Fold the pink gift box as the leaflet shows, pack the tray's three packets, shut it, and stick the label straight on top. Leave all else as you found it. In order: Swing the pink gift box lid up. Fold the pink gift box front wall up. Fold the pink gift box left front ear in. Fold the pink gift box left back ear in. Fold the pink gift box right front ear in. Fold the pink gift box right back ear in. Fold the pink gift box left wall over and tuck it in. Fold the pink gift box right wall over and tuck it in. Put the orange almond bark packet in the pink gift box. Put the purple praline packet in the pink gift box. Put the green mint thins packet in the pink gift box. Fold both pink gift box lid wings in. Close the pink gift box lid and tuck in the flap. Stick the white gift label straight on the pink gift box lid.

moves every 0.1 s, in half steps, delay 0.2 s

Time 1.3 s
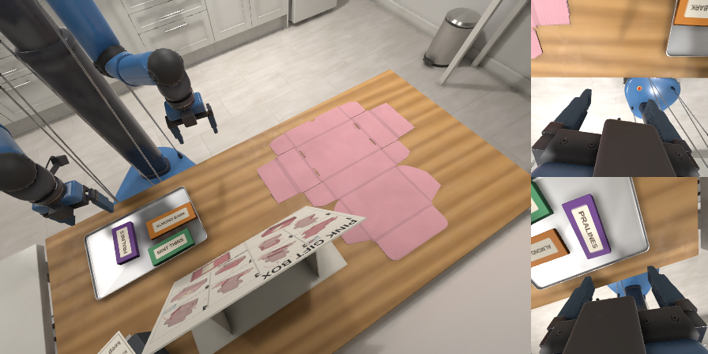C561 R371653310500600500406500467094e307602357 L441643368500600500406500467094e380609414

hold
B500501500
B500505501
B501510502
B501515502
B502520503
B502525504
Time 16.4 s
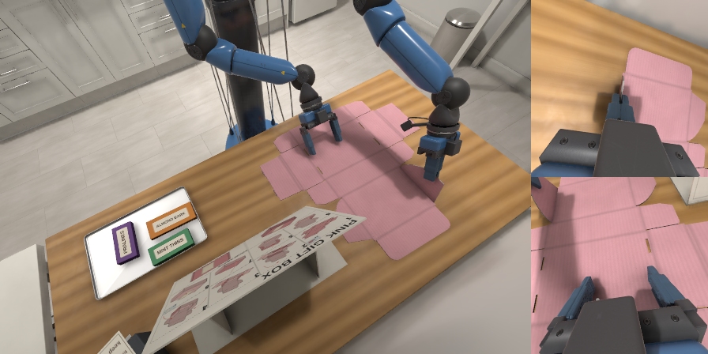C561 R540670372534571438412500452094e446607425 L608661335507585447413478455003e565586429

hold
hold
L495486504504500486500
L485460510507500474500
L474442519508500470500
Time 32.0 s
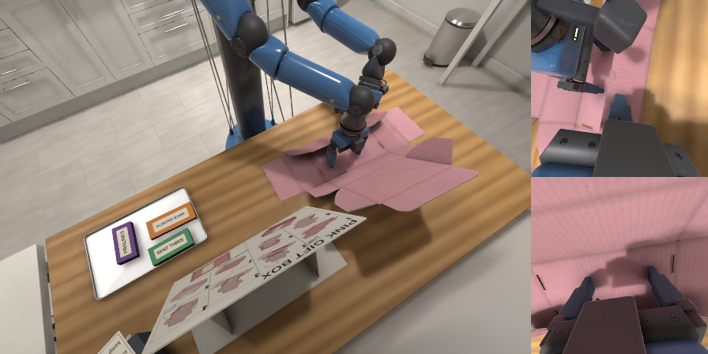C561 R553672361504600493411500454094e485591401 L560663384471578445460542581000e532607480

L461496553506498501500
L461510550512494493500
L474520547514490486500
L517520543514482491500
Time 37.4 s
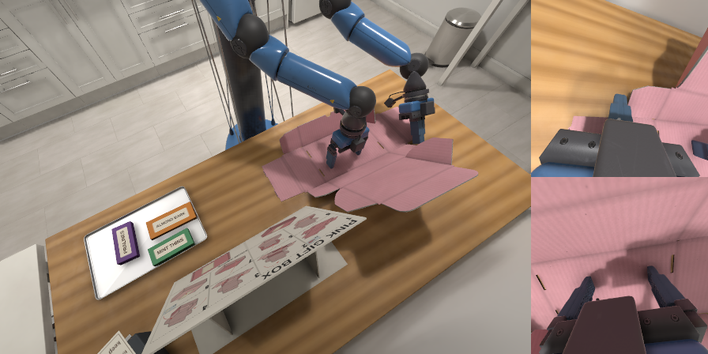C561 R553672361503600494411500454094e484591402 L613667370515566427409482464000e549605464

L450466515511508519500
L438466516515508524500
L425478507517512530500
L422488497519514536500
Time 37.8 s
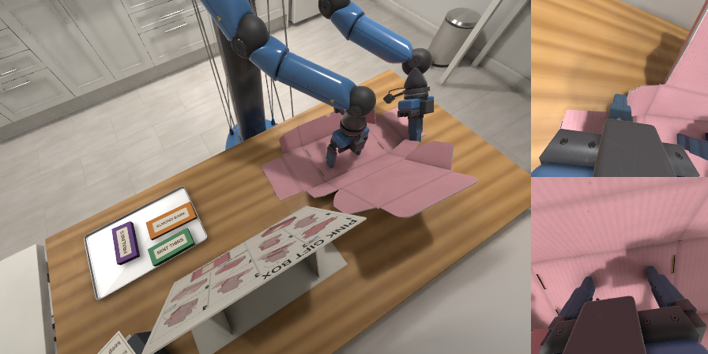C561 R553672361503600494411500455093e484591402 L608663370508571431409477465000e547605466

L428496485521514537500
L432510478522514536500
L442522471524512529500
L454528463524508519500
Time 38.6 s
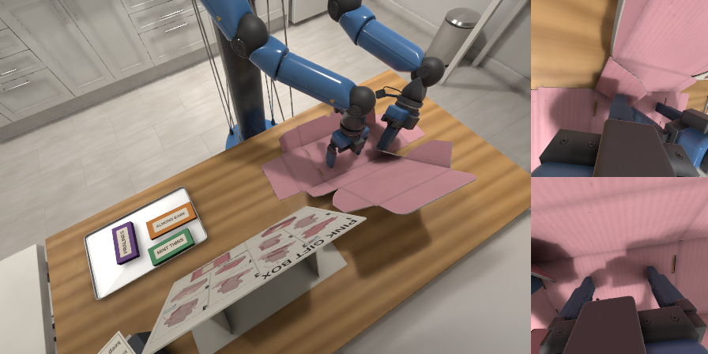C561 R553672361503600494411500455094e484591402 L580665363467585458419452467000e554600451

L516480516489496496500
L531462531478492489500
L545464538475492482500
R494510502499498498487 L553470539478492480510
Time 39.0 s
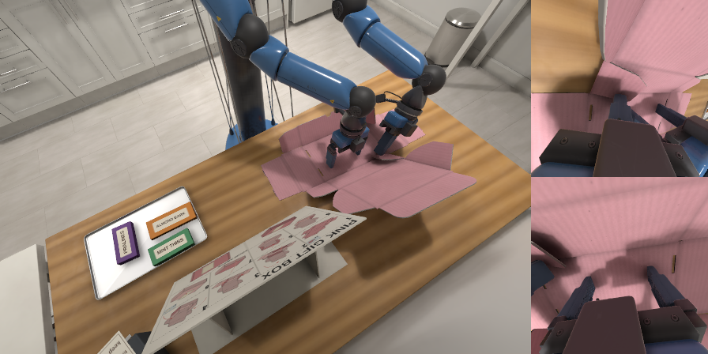C561 R553672361503600494411500455094e484591402 L580666363466585460419452466000e555600450

R489480499496500498500 L544462547493494480500
R482444494493502498472 L525450552513496478525
R482416491491502495500 L497446549528496477500
R476410494489500493462 L472448541536496478533
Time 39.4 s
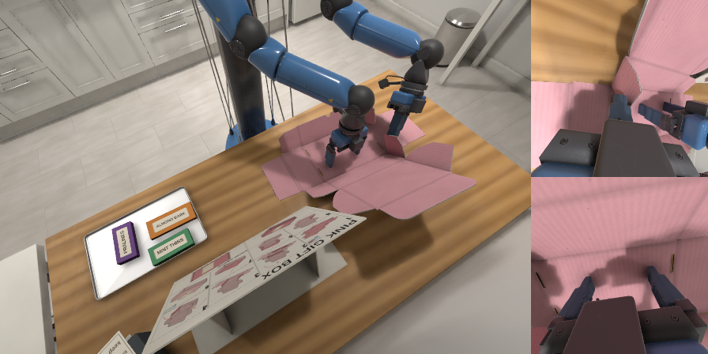C561 R552671361503600493411500455094e482593403 L590658372480583448415459468000e548605463

R463416505491500492500 L448466512536496478500
R447432518491502489476 L429490484532498479522
R434458534493502488500 L425510469527498483500
R423478546496500485484 L430526469523498486518
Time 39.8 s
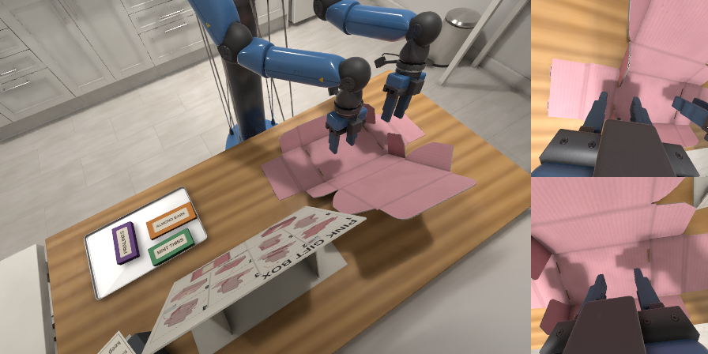C561 R547652361508599486411501455048e472599408 L585648380497595468411483458042e543605464

R417486553496498485500 L447548477512498493500
R417488556496500485488 L463566487506500498513
R418488558498500486500 L473574489
R418494555498498486495 L478574489498500501503
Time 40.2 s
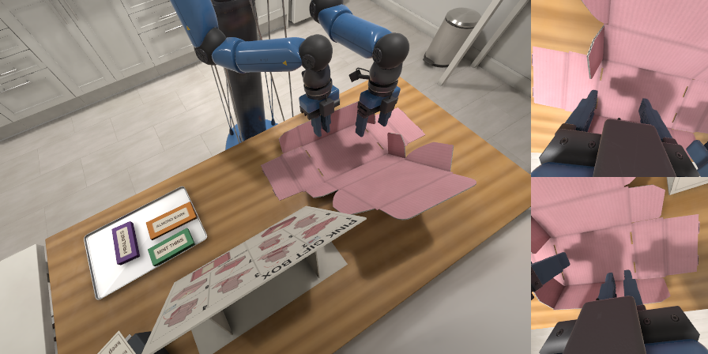C561 R531645370519597482411509455018e452606419 L570654374508598484410500456074e540605459

R419510547497498484500 L485560492
R423526538500500484500 L492540496
R426538533501500486500 L496530498
R436540527501498486500 L498526501
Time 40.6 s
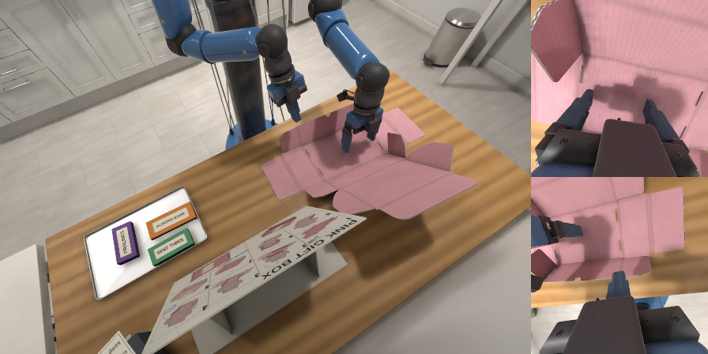C561 R513645382530593480413518454000e428606433 L566669372508599485410500456089e539604457

R464524517 L501518502
R491508505500500497500
R502502496
hold
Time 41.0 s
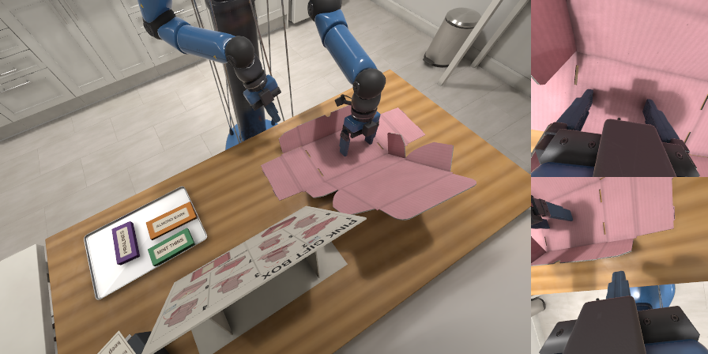C561 R500652388538590482416526453000e413601446 L565672371508598484410500456089e540604457

R502506496500502500500
R499530490491506495500
R499554483482508491500
R507556481485506494500
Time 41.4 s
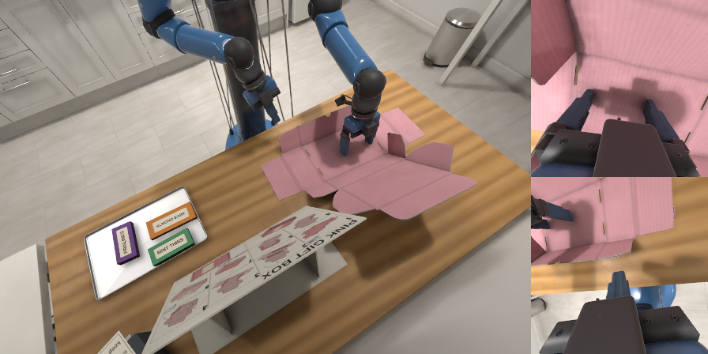C561 R500653387539590481416527454000e413601446 L565672371508598484410500456089e540604457

R518546477
R524538472
R526528468
R524506457
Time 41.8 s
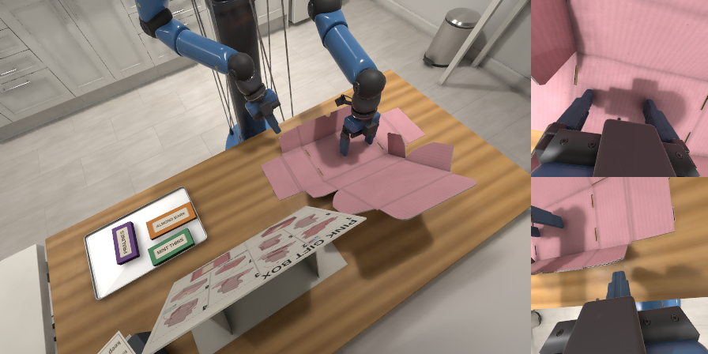C561 R501664384542586471415526455000e412601445 L565672371508598484410500456089e540604457

R523486447503500500500
R533478449507500502500
R545476457507500505500
R557480471507498505500
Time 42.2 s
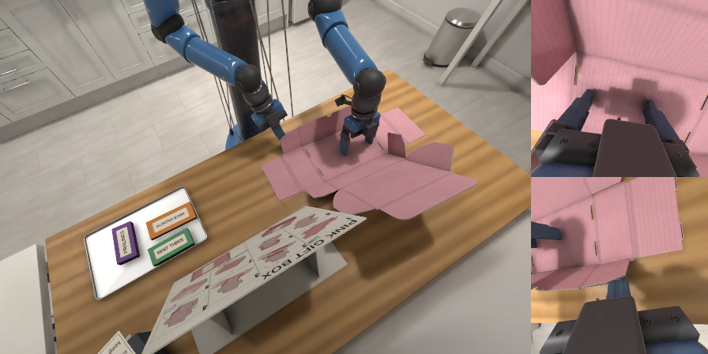C561 R506665375542586472415527455000e421604442 L565672371508598484410500456089e540604457

R564488486508498504500
R565496500508500504500
R566506513508500504500
R559516524508498504500
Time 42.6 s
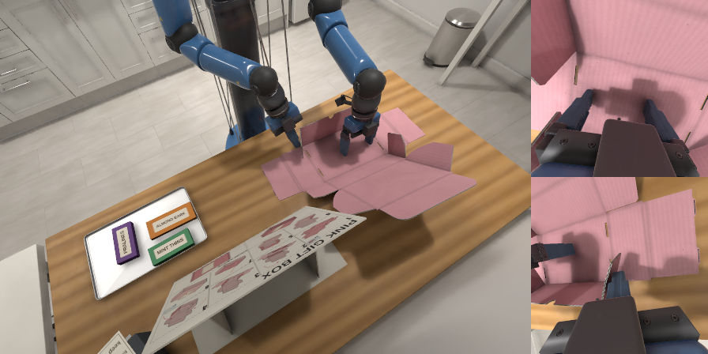C561 R517661369540589477414527456000e432607432 L565672371508598484410500456089e540604457

R551522533507498502500
R536526537507498502500
R522526536
R511516522503500500500
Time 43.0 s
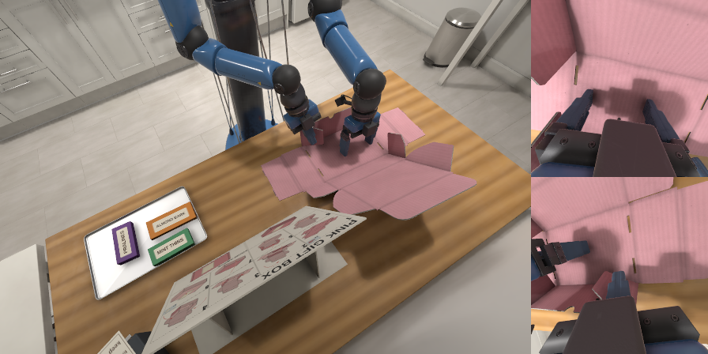C561 R530664374537591482414526457000e440607426 L565672371508598484410500456089e540604457

hold
R500504500503500500500
R502504499
hold
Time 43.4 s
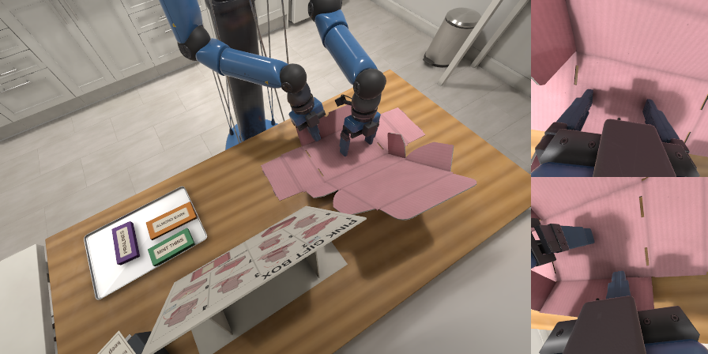C561 R533667379537592484414527457000e441607425 L565672371508598484410500456089e540604457

hold
R485486473497500500500
R468470449495500497500
R452470446492502496500
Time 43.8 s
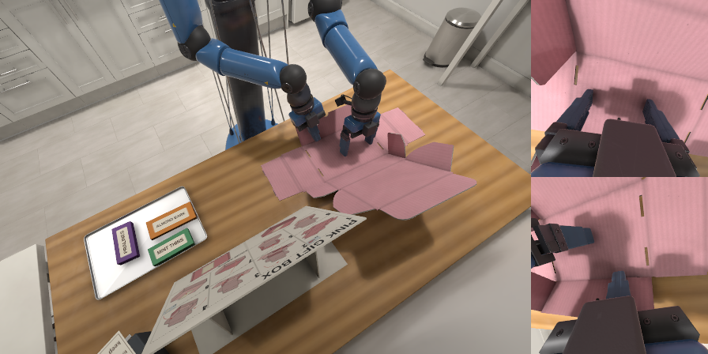C561 R533667379537592485414527457000e441607425 L565672371508598484410500456089e540604457

R442480449489502496500
R451490429479504494500
R465500402471506493500
R475506388465506493500
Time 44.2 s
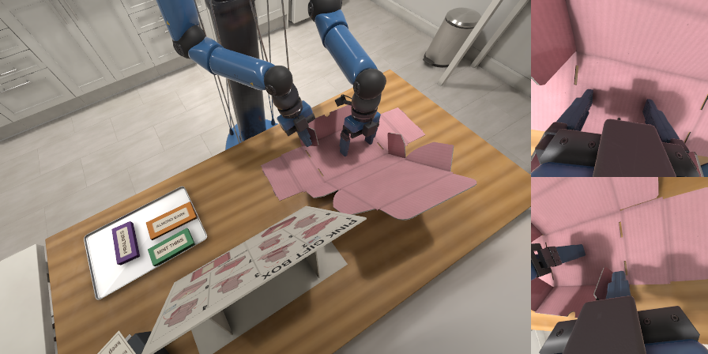C561 R524662370539590480414527456000e436607429 L565672371508598484410500456089e540604457

R483508386462506492500
R492512390465506490500
R504514395470506489500
R515522409477504491500
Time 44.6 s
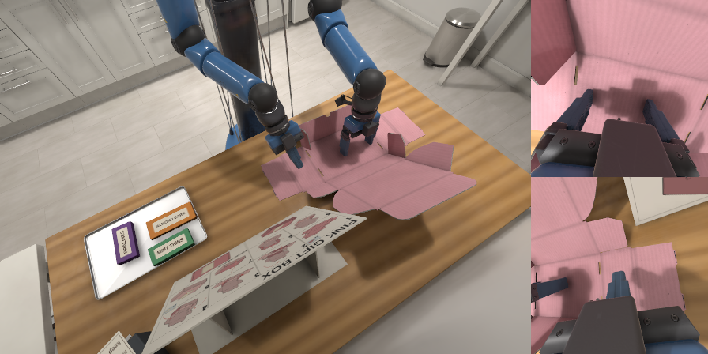C561 R516662346543579456414521454000e436607429 L565672371508598484410500456089e540604457

R525528427485502494500
R531526456
R534516482
R526496509507498499500
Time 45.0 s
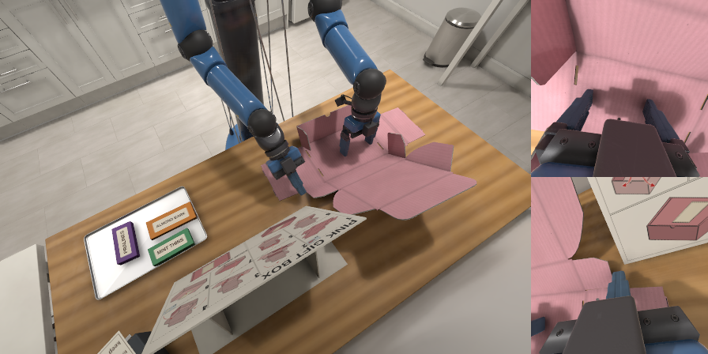C561 R518667327547567443414519452000e443607421 L565672371508598484410500456089e540604457

R517476530516496500500
R521464545522492498500 L498518501
R532464554527490495500
R544476559535488495500
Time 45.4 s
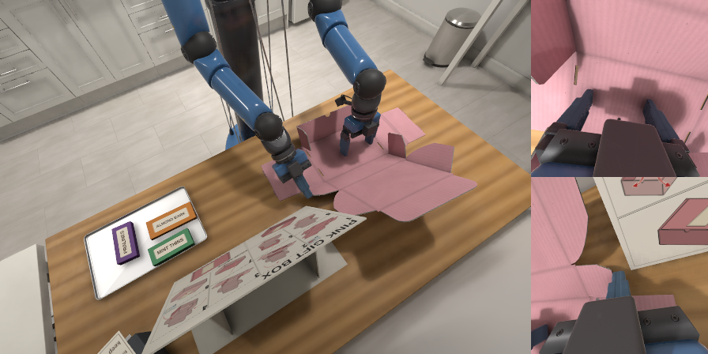C561 R522665327547570446414521453000e445607419 L565672371508598484410500456089e540604457

R555486556539486494500
R558496548543486493500
R562510540543486495500
R563520526537488501500
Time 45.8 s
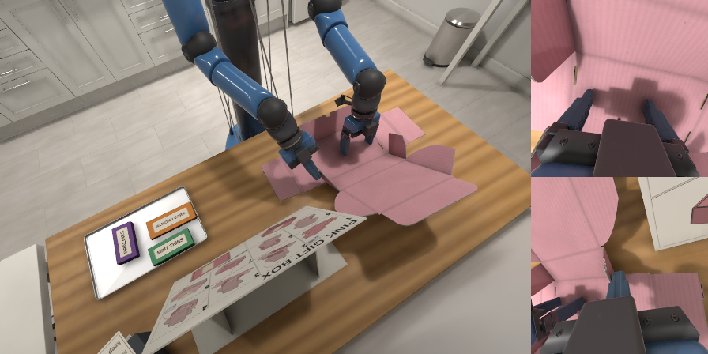C561 R530659339553578468419535452000e446607418 L565672371508598484410500456089e540604457

R560528513529492507500
R550536507525494511500
R538538505520494509500
R520524502512496505500
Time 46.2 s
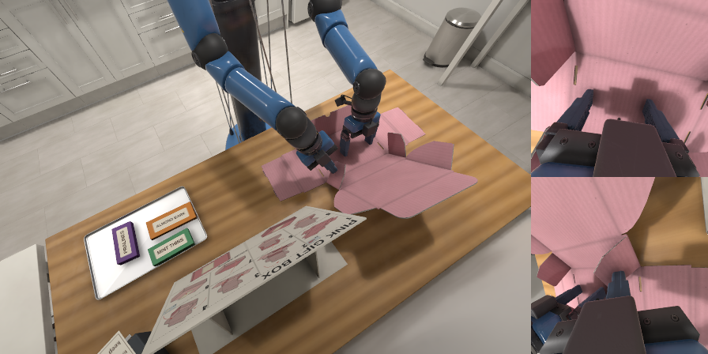C561 R543663346554584495423548458000e457603407 L565672371508598484410500456089e540604457

R502504499501498502500
R478478495488504495500
R455460490475508489500
R440460485470508489500
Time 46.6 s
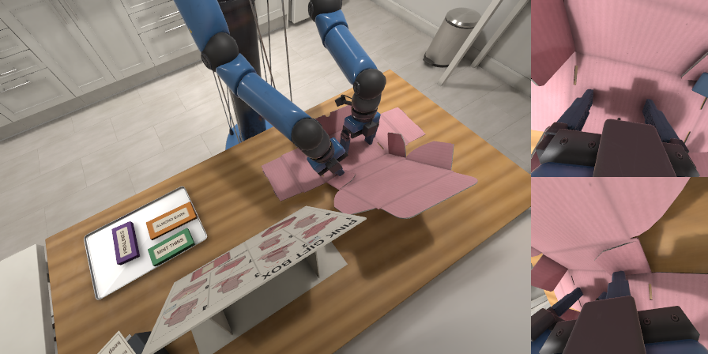C561 R547667346551586504422548460000e464600401 L565672371508598484410500456089e540604457

R434466480468504496520
R436462488474486509500
R444450502480466522540
R452446511483452530540
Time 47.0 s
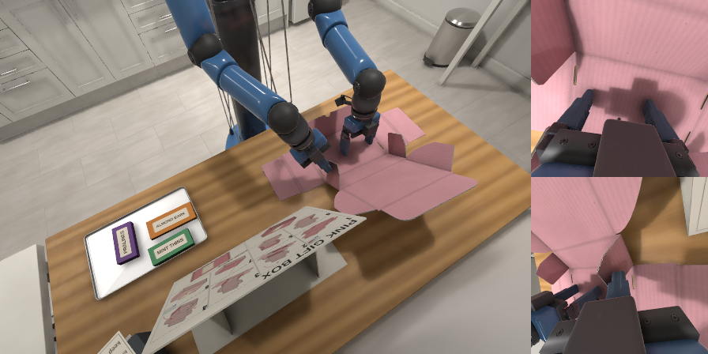C561 R535659344556582484423544454000e450606414 L565672371508598484410500456089e540604457

R460448515484444531540
R478460508485436526540
R494478499488430520540
R512496490490426513527
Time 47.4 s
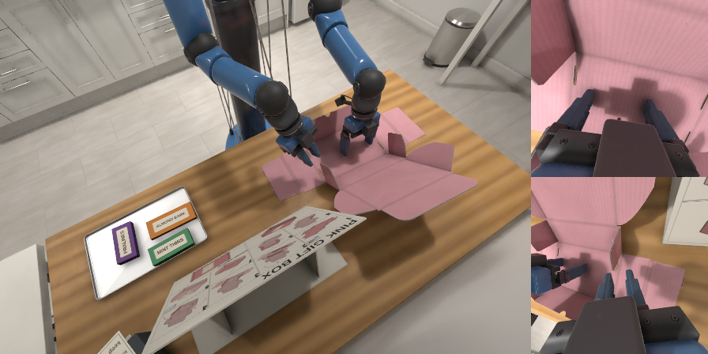C561 R524647347544589488437521425031e448606415 L565672371508598484410500456089e540604457

R525508487491424508524
R528514484491424505500
R528514484490426503510
R527512485490428503500
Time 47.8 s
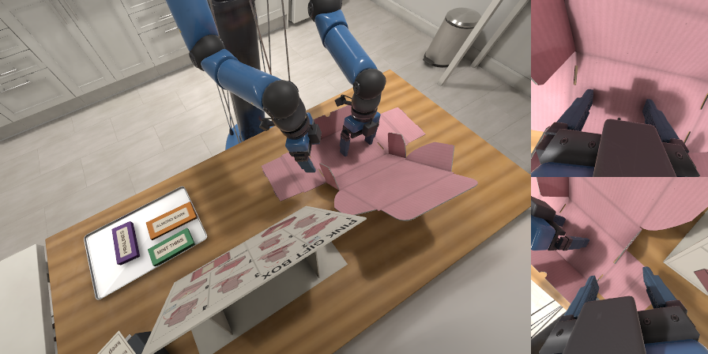C561 R525645346537593503486509401084e455603406 L565672371508598484410500456089e540604457

R524512488493436504500
R515508490497462503500
R505502493498488501500
hold
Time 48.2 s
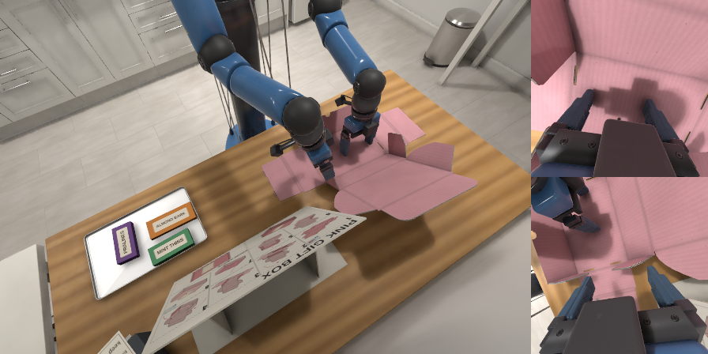C561 R531648343530594515539502408094e464598396 L565672371508598484410500456089e540604457

hold
hold
hold
R502504496
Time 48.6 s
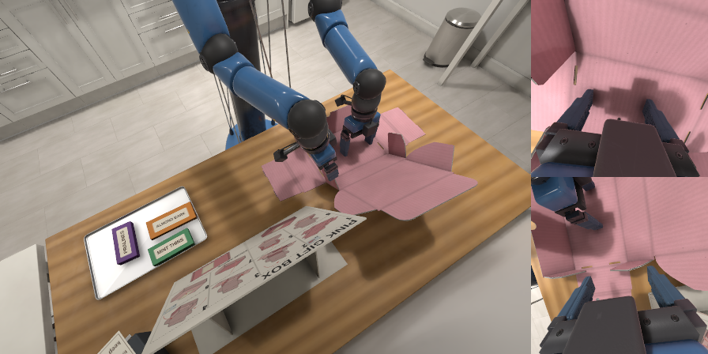C561 R531648343528595516544502410094e465598395 L565672371508598484410500456089e540604457

R503504495
hold
hold
hold
R506518508499498498500
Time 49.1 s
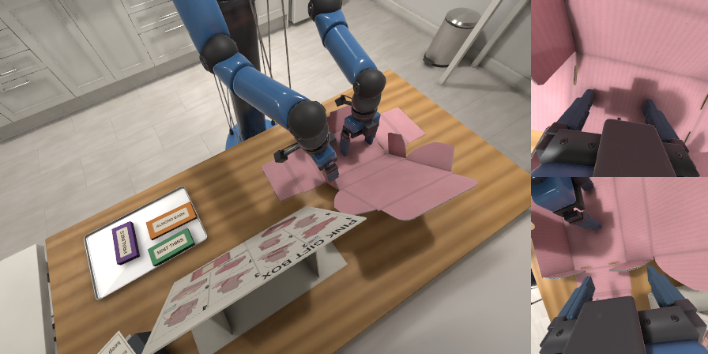C561 R531648342528595516543502410094e465598395 L565672371508598484410500456089e540604457

R510530518
R505526519
R497514518501500502500
R491504523504500502500
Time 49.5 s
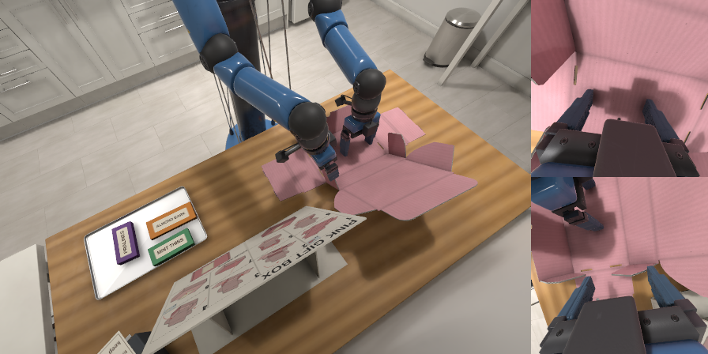C561 R532652345529595515544501410094e464598396 L565672371508598484410500456089e540604457

R486504530507500505500
R484504534511500507500
R484506537515500508500
R484508537518500509500
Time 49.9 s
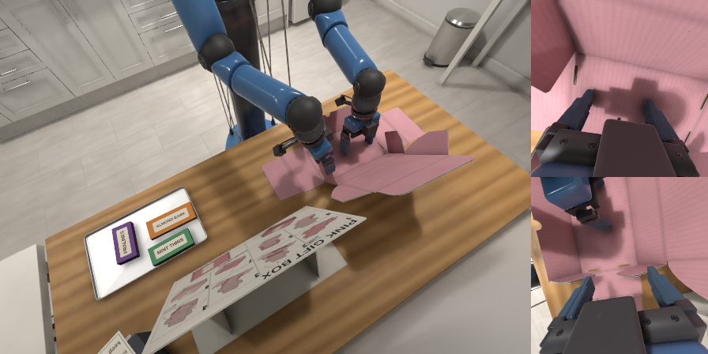C561 R530652350528595517544503410094e462600400 L565672371508598484410500456089e540604457

R484510534519500507500 L501512502500500500483
R487514529516502507500 L505482503499502498500
R491516523509506505491 L509444505496502498462
R499516511498508501500 L513412503493502498500
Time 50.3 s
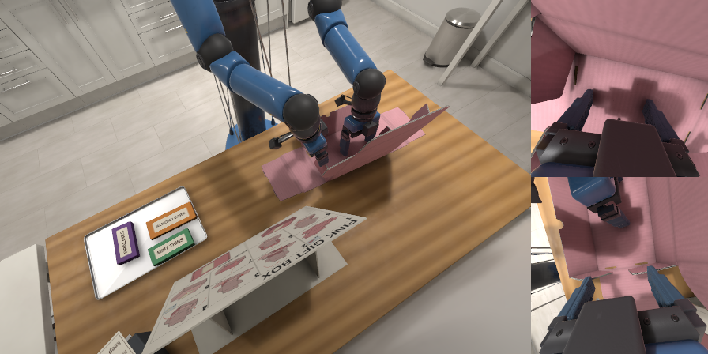C561 R527652357525593526544513411093e460601402 L565672371508598484410500456089e540604457

R506516495487510497474 L515406508495502497460
R512516483478508492500 L531418516495502497460
R511516478471504490500 L550436526493502498460
R505514488 L569462536493502498473
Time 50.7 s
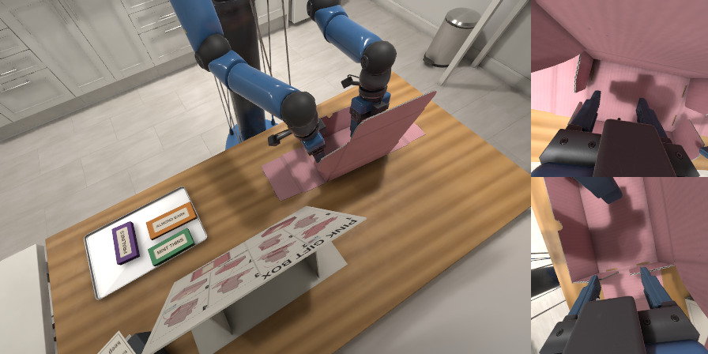C561 R528654358527594520538509408066e458603405 L568654373510597479410500457057e539605461

R502514499494500499500 L583486543495500497478
L588498544495500497500
R498512501 L588500544495500497494
L587504545495500497500
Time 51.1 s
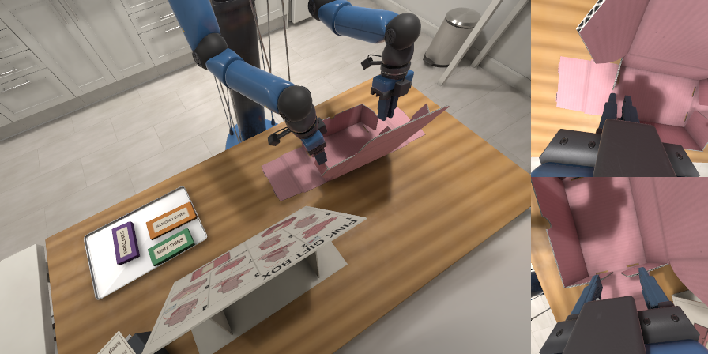C561 R529654356532594509537497407066e456604408 L584646382511596474409499458013e540606465

L586508543495500497495
L580522537496500495500
L577540530497498497500
L570556522
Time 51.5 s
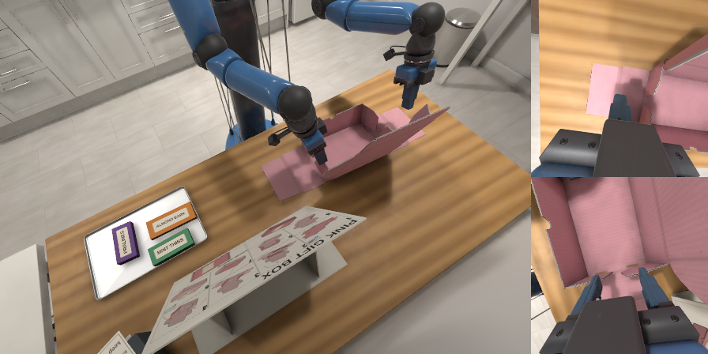C561 R529654356532594509537496407066e456604409 L603648391513594470409499459000e543606468

L564562517
L558564514
L551558512
L529534507
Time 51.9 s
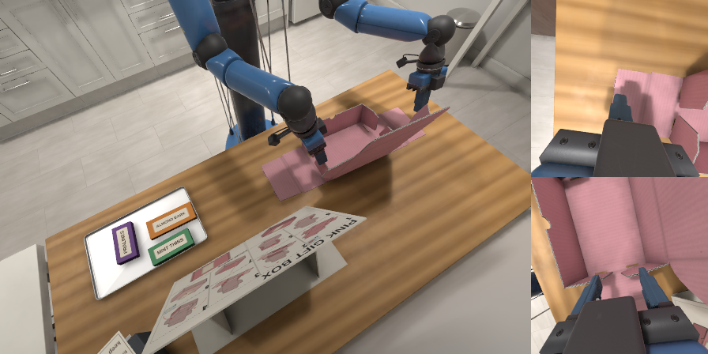C561 R529654356532594509537496407066e456604409 L618660396514594469409499458000e548605466

L510510502
L500502500
hold
hold
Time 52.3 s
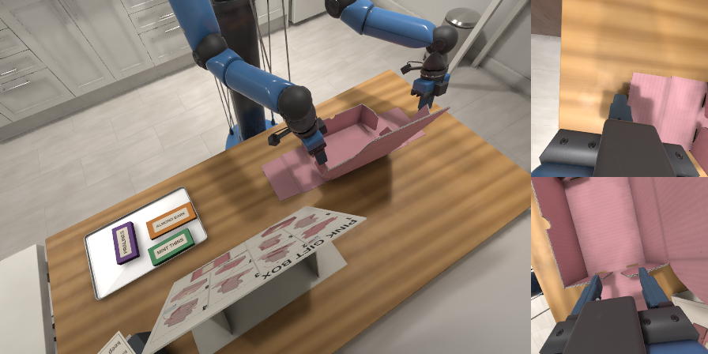C561 R529654356532594509537496407066e456604409 L624666398514594469409500458000e553604464

hold
R497516503 L497512500
R497518503 L493524501
L493530501
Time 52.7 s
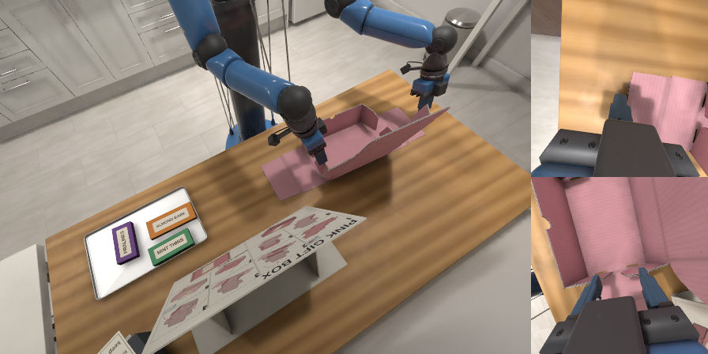C561 R529654356532594509537496407066e456604409 L624666398514594469409500458000e552604464

R497518503 L493528501
L490518498
L489508493
L488504492
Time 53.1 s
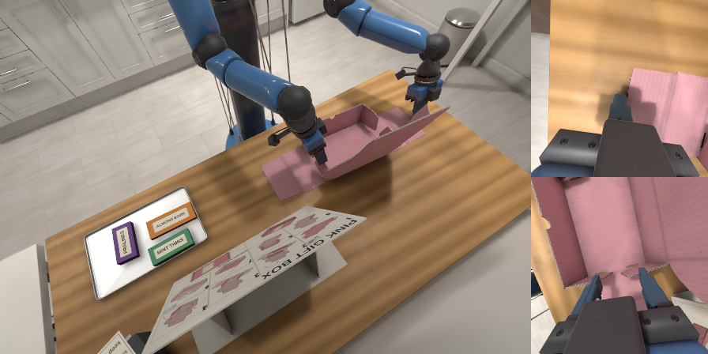C561 R529654356532594509537496407066e456604409 L622672398514594469409500458000e552604465

L488504492
L489502493
hold
R497518503 L489498493
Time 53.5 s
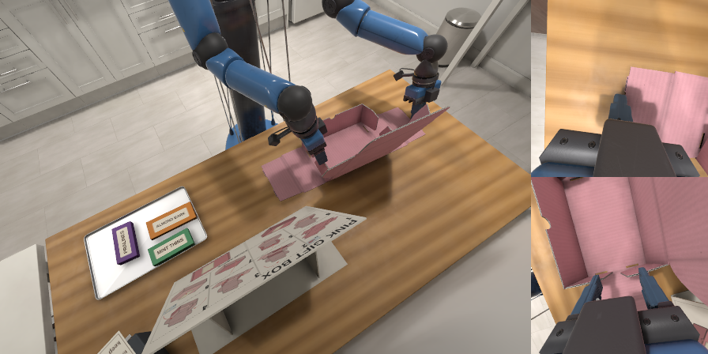C561 R529654356532594509537496407066e456604409 L621672398515594469409501458000e551604465

L491494492
L495486494
L493478495
L491472495
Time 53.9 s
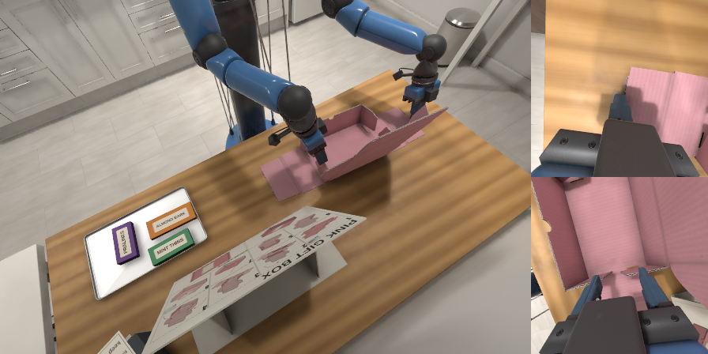C561 R529654356533594509537496407066e456604409 L620672398515594469409501458000e550605465

L489470493
L487472490
L483472488
L480472488
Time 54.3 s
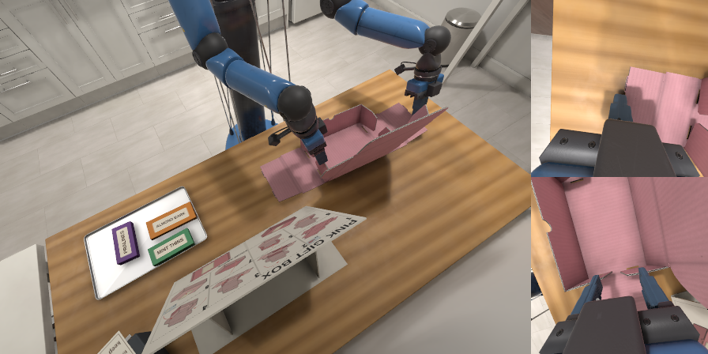C561 R529654356533594508537496407066e456604409 L619665397515594469409501458000e549605466

L481478490
L502496499
L522518508
L528534508
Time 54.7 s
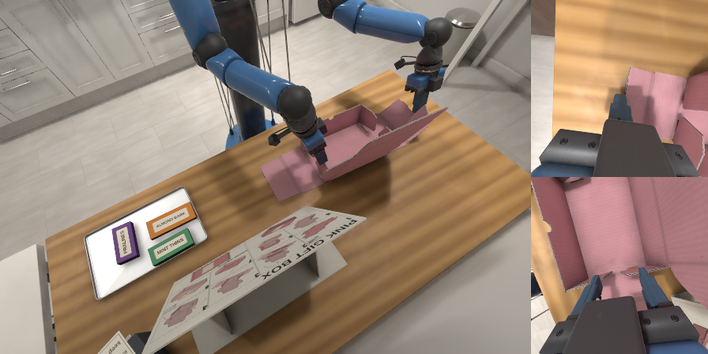C561 R529654356533594509537496407066e456604409 L616659396515594469409501458000e547605466

L524540506
L515544506
L508542504
L506526501
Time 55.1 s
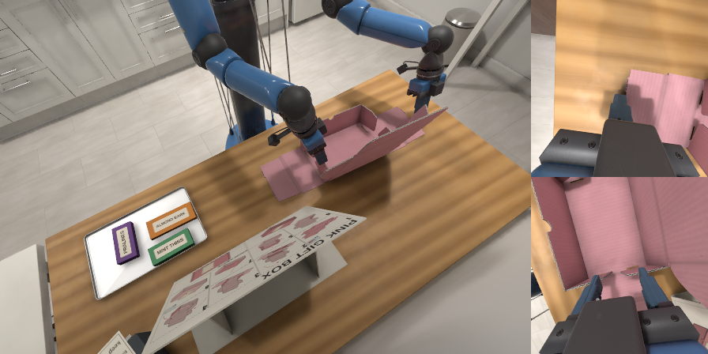C561 R529654356533594509537496407066e456604409 L621667398514594469409500458000e550605465

hold
hold
hold
L486502493500500503500
L474500488498500507500
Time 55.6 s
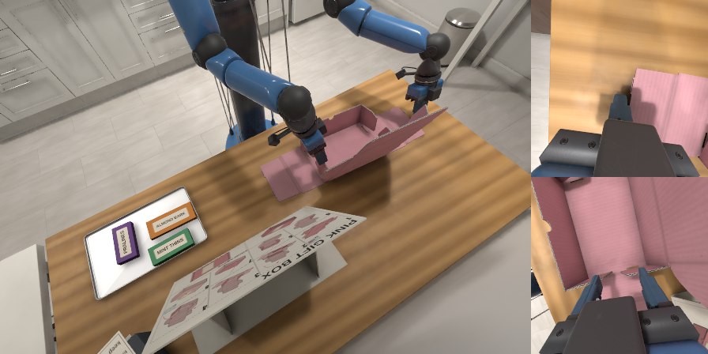C561 R529654356533594509537496407066e456604409 L622671398514594469409500458000e552604465

L477488488493502514500
L483472488490504519500
L485460489491504520500
L483452488491504520510
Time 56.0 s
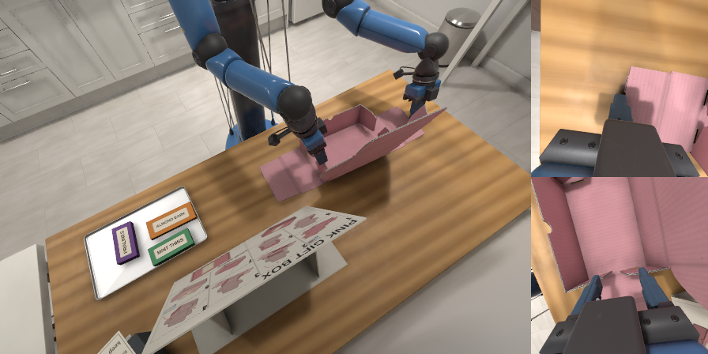C561 R529654356533594509537496407066e456604409 L619670397509594467409494458000e551604465

L474448485493504516506
L467446483495504512519
L462444479498502504500
L458446478502500499540
